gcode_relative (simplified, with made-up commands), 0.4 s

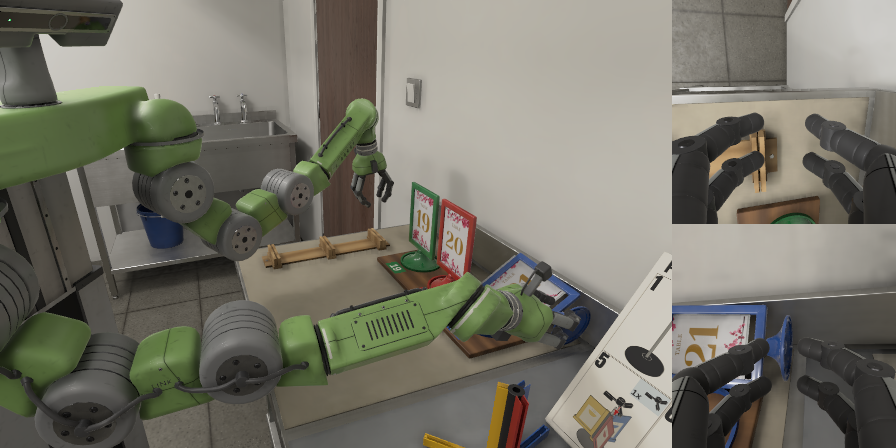R 772 210 97, 66 63 -42, 63 -76 -14, 22, tips 18 -19 146, 18 19 146, -18 19 146, -18 -19 146. L 393 710 115, 11 17 -98, 86 48 18, 33, tips 19 25 147, 18 -25 147, -18 -25 146, -18 25 146. Base. Camera 540 -463 541, -20 90 -40, 98 21 -2

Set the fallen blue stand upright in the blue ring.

T1 G91 G1 X-0.4 Y-0.1 Z-13.6
T2 G91 G1 X-0.6 Y0.6 Z-13.7 A0.0 B0.0 C0.0 S33.2
